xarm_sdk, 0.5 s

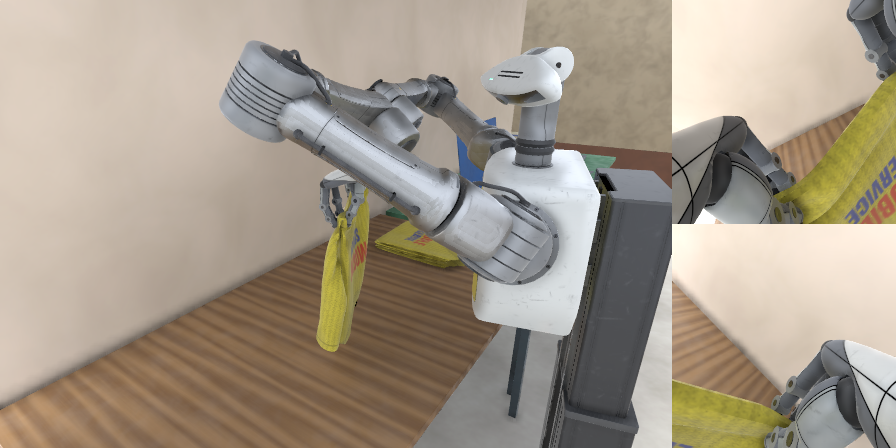R 469 -166 400, 9 -2 -100, 100 -4 9, 3, tips 16 34 135, 26 54 136, 2 53 136, -11 49 130. L 429 19 397, 8 -2 -100, -100 4 -9, 4, tips 16 -35 135, 26 -54 136, 6 -56 136, -11 -53 132. Base. Camera 86 862 741, 36 -86 -36, -92 -38 -2
right.set_servo_cartesian([469.0, -165.6, 400.3, 175.0, 0.7, 87.5])
right.set_gripper_position(27)
right.move_thumb(15.7, 33.9, 134.9)
right.move_index(26.2, 53.8, 135.6)
right.move_middle(2.1, 53.0, 135.9)
right.move_ring(-11.3, 49.1, 130.3)
left.set_servo_cartesian([429.3, 19.2, 397.4, -175.1, -0.7, -92.2])
left.set_gripper_position(35)
left.move_thumb(15.9, -34.7, 134.7)
left.move_index(25.5, -54.1, 135.7)
left.move_middle(5.8, -56.3, 135.6)
left.move_ring(-11.4, -52.6, 131.9)
base.move(0.0, 0.0, 0.0)

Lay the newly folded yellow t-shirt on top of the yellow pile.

right.set_servo_cartesian([469.0, -170.0, 400.2, 175.1, 0.6, 87.5])
right.set_gripper_position(1)
right.move_thumb(20.8, 73.9, 117.5)
right.move_index(19.2, 32.4, 125.0)
right.move_middle(5.3, 41.7, 129.9)
right.move_ring(-11.0, 47.0, 129.2)
left.set_servo_cartesian([428.9, 15.3, 397.8, -175.1, -0.5, -92.4])
left.set_gripper_position(0)
left.move_thumb(20.7, -73.7, 116.9)
left.move_index(18.9, -31.8, 124.6)
left.move_middle(5.6, -45.2, 129.8)
left.move_ring(-11.1, -47.8, 129.3)
base.move(-34.4, -100.5, -6.1)
